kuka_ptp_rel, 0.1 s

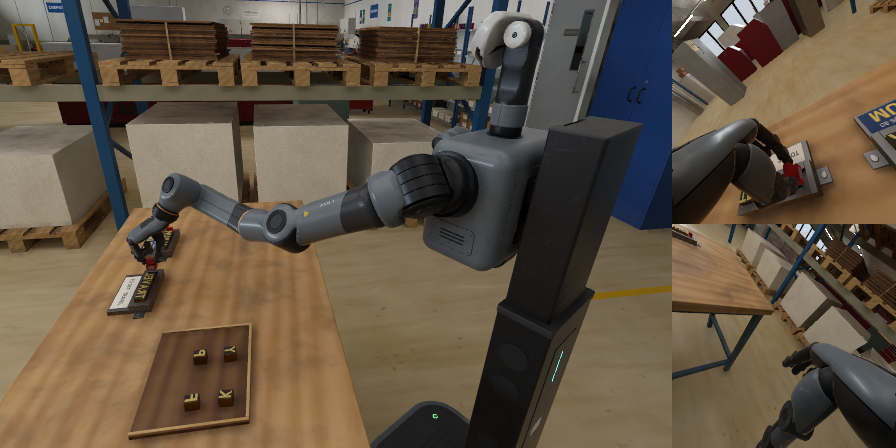R joints 2 -1 -1 144 -2 -108 0, 432 -259 975, 0 0 -100, 100 0 0, 96, tips 17 -13 122, 29 106 123, 6 107 125, -18 107 121. L joints 47 37 -12 42 5 -77 72, 683 559 890, 1 -1 -100, -27 -96 1, 6, tips 18 -30 123, 25 -60 125, 6 -45 63, -14 -43 56. Torso joints 650. Base. Camera -327 781 1445, 68 -60 -43, -65 -76 2

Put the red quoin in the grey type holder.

L: PTP_REL {A1 0.22, A2 -0.07, A3 -0.15, A4 -0.67, A5 0.03, A6 0.44, A7 0.02}
L: GRIP(0.0)
